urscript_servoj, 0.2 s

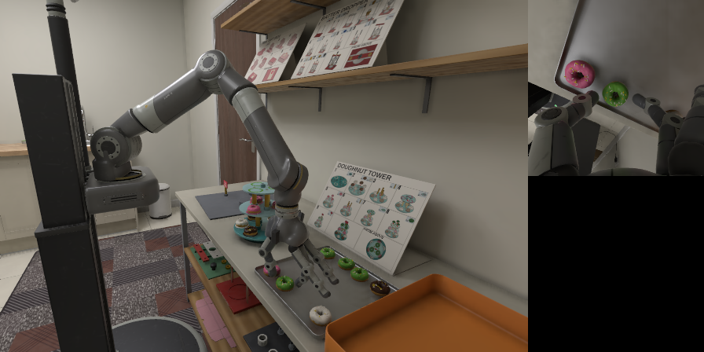R joints 24 51 -35 99 28 50 -31, 424 -431 803, 0 0 -100, 47 -88 0, 58, tips 0 -42 176, 30 125 156, 0 39 178, -30 125 157. Torso joints 740. Base. Camera 52 -991 1246, 46 85 -24, 88 -48 0
servoj([0.4176, 0.8940, -0.6053, 1.7318, 0.4888, 0.8703, -0.5406])
rq_move(158)
set_thumb([0.000, -0.042, 0.176])
set_index([0.030, 0.125, 0.156])
set_middle([0.000, 0.039, 0.178])
set_ring([-0.030, 0.125, 0.157])
set_torso([0.740])
set_base([0.000, 0.000, 0.0000])

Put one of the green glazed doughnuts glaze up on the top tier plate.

servoj([0.4257, 0.9177, -0.5935, 1.7292, 0.5174, 0.8453, -0.5487])
set_middle([0.000, 0.040, 0.178])
set_base([0.000, 0.000, 0.0002])
